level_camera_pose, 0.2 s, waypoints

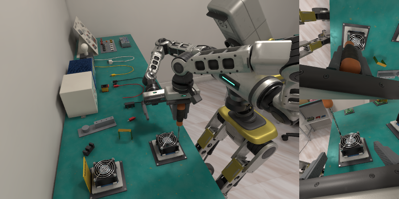R 30 568 655, 23 38 -90, -97 0 -25, 110. L 96 469 533, 0 100 0, -99 0 -14, 29. Base. Camera 694, -2 59 81, 100 3 0
R507642414523538410403500475110 L524617383500600500401500486029 B500500500

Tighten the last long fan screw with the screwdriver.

L524617383500600500403500477000
